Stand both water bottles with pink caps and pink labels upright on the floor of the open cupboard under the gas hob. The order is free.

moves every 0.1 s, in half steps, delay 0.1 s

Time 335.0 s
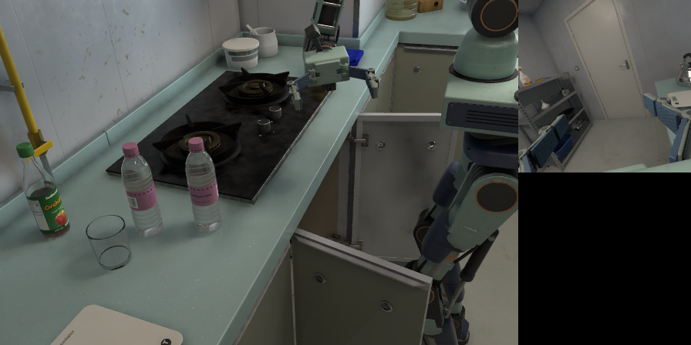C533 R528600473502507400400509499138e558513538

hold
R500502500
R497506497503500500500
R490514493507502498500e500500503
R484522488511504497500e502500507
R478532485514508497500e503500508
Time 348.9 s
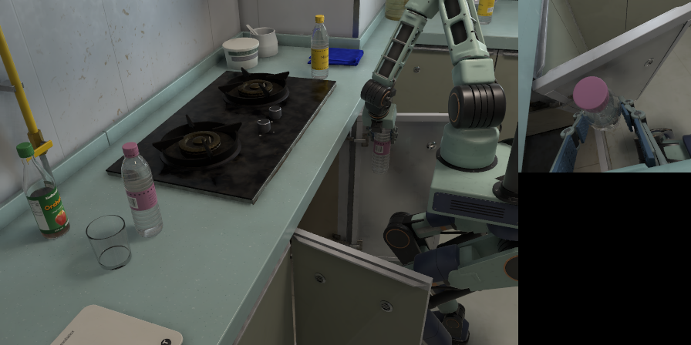C533 R588706614524581553591500459054e617574588

R500542500e501540499
R500540500e501540499
R500538497e501538496
R500538497e503538494
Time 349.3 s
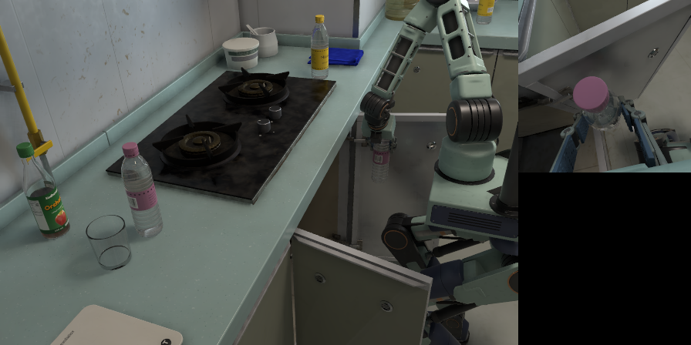C533 R589715614524581553591500459054e617584587

R499534499e504534490
R500526500e504526487
R500518500e502518491
R499512499e501514501
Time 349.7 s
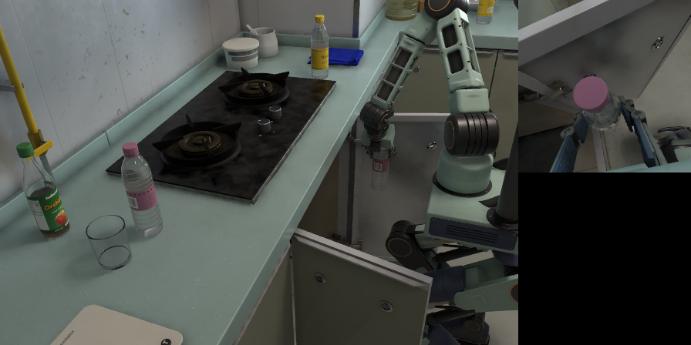C533 R589722614524581553591500459054e618591586

R499506499e500508503
Re500502500
hold
hold
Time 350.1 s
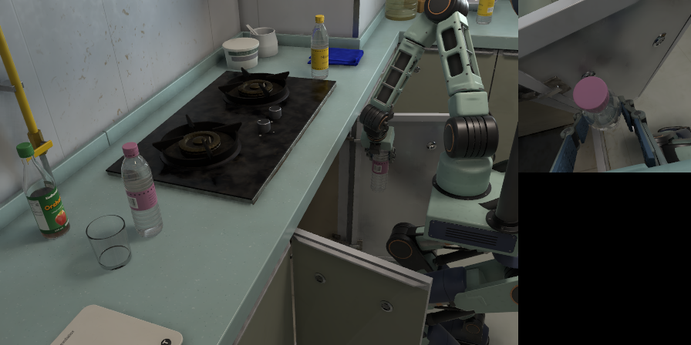C533 R588723614524581553591500459054e618592586

R492514500500492500500
R479534502500482500500
R468548503501474499500
R459552503503470500500
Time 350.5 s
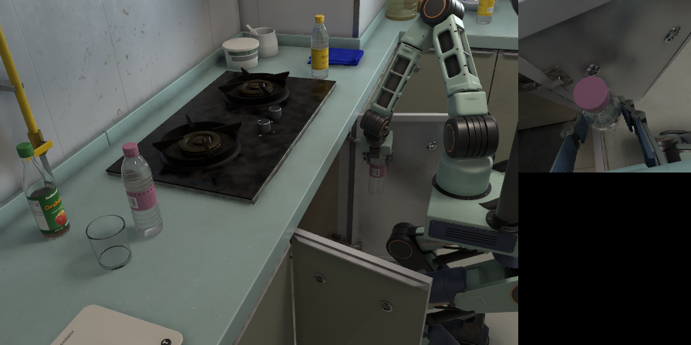C533 R584730615518581556595500470054e614598592

R456554503501468501500
R456554503500466500500
R458550505500466500500
R455548505500464500500e490554529
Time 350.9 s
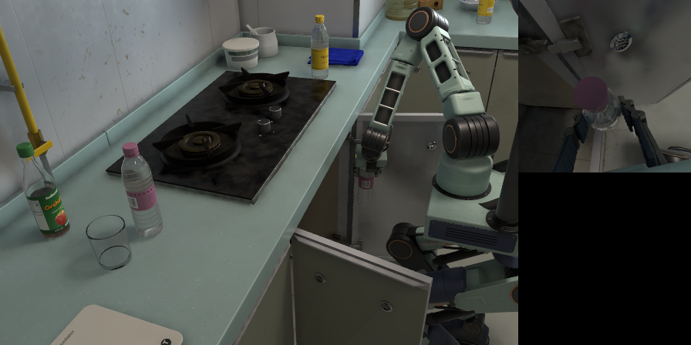C533 R575742616503580560600500495054e609611600

R455548505500464500500
R454550506500464500500
R451552506500466500500
R449556508500466500500
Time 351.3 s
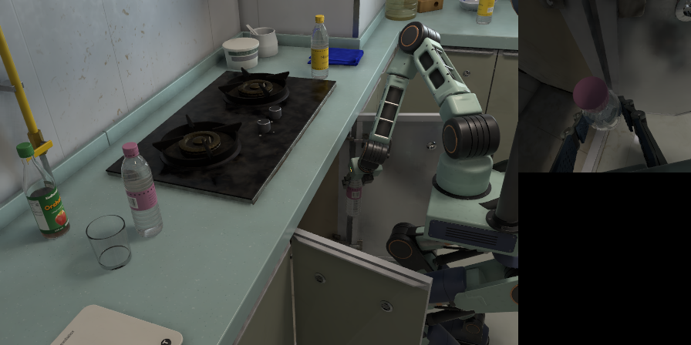C533 R563756618485580559597500525054e607623606

R448564509497466500500
R445572509497466500500
R445578512500470500500
R447582513500476500500
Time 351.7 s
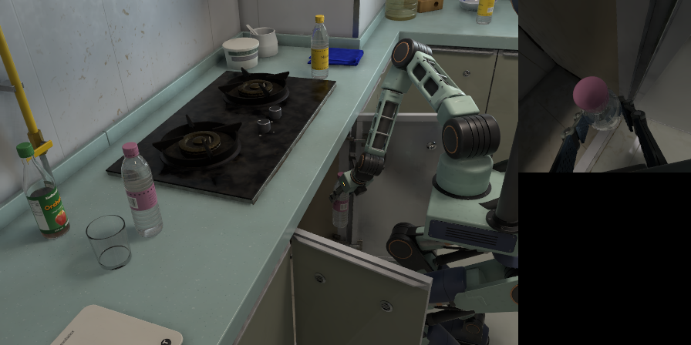C533 R552771621473580553589500546054e603637610

R450582513500480500500
R453584516500482500500
R454588517500486500500
R455586519499490501500
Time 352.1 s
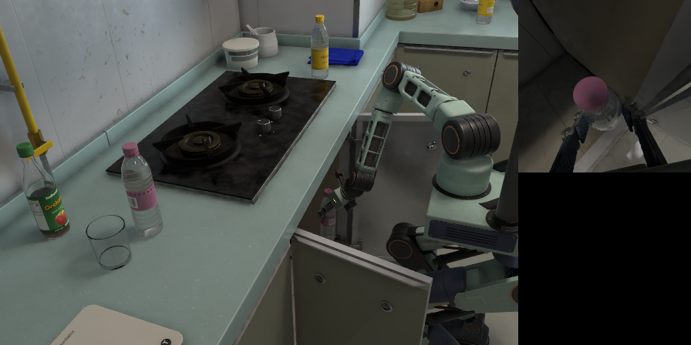C533 R540793625465580549581500558054e598656611

R454584520499492501500
R456584524501494501500e468582481
R456580524501496501500e465580476
R459574524500498500500e469574474
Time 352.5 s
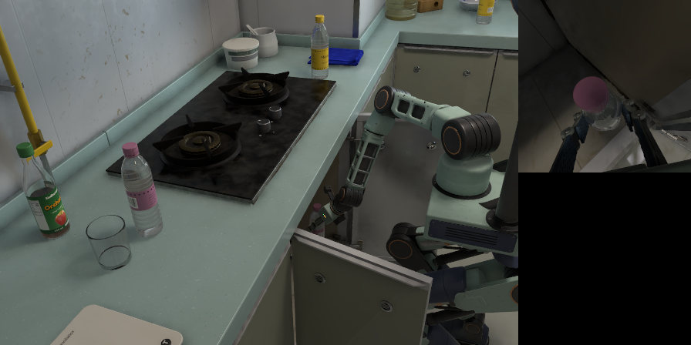C533 R532810629462580548578500562054e591674607

R464564524e475564474
R470550521e479554475
R477532516e485538481
R483520512e488526486
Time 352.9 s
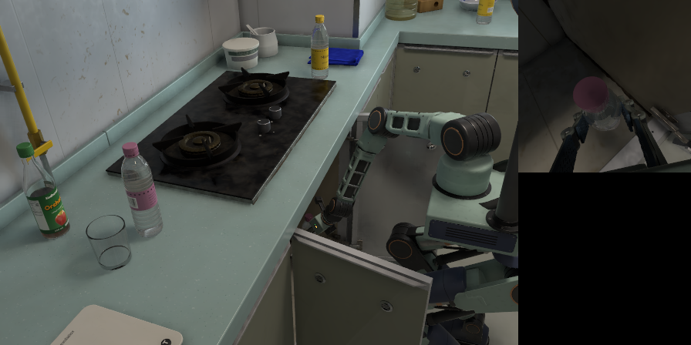C533 R525823633463580547578499563054e586687601

R490506507e497512494
Re500504500
hold
R501496501
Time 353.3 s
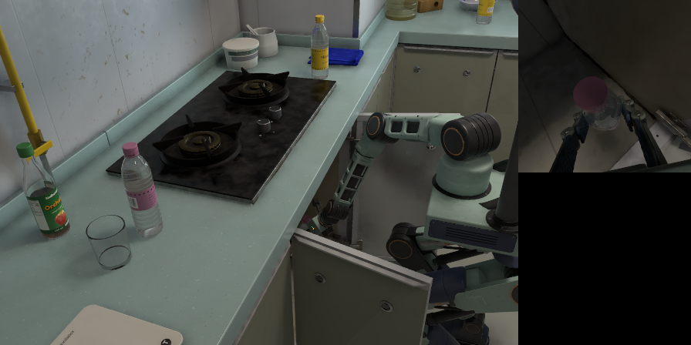C533 R524824634463580547578500562054e586688600

hold
R500498500500498500500
R500500500
R500504500
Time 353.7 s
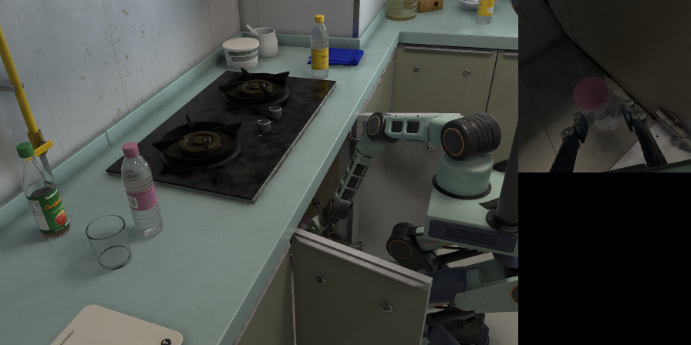C533 R524824634462580547578500563054e586689600

R500508500
R500508500
R500506500
R501508499
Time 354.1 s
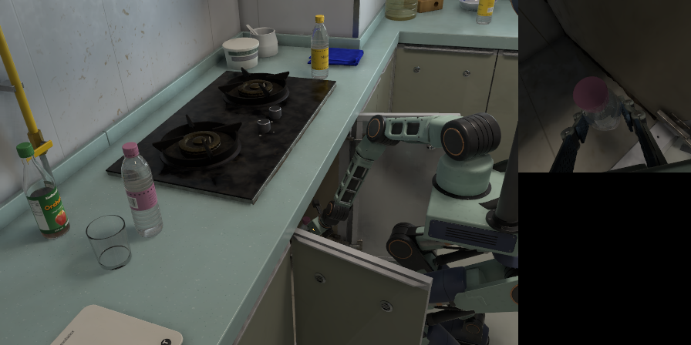C533 R524827634462580547578500563054e586691599

R501508499
R501496499
hold
hold
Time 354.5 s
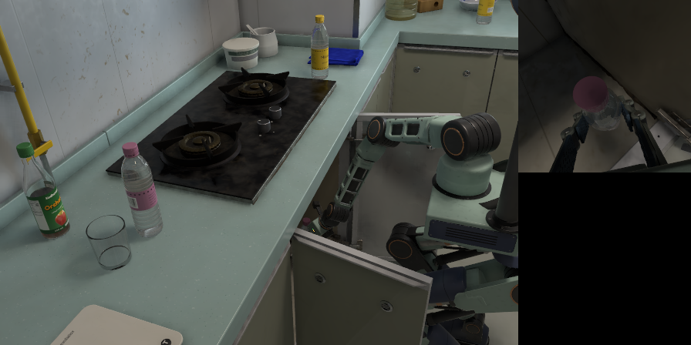C533 R524827634462580547578500563054e586691599

R499498501
hold
hold
R500500500501500501540
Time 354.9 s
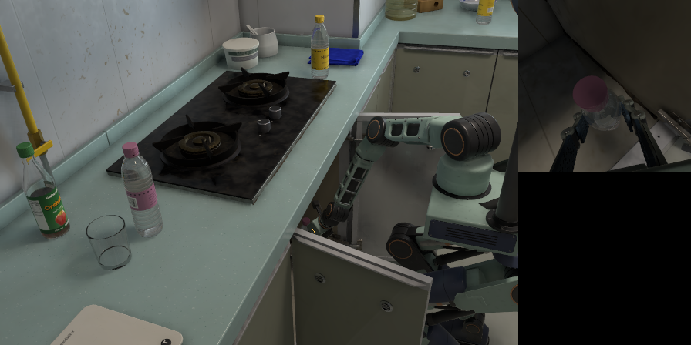C533 R524827634462580547578500563054e586691599

R500500500501500501540
R501500501500500500540
R500500500499500501540
hold
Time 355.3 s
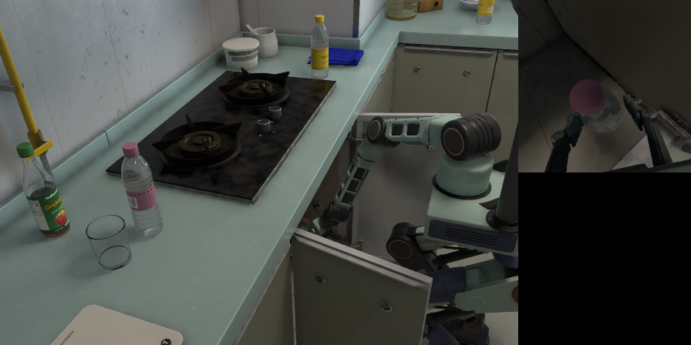C533 R524827635462579547578500563091e587692599

hold
R500500497
R511486485
R523468472500502500500
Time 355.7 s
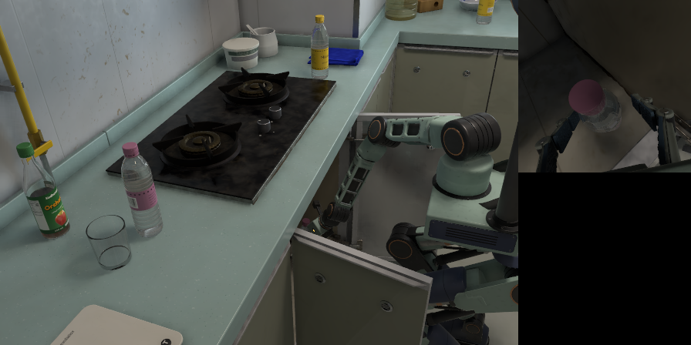C533 R525826633462580547578500563105e588690600

R535452459500506500500
R546440450501508499500
R553432443503514500500
R557428441501520501500e519450520
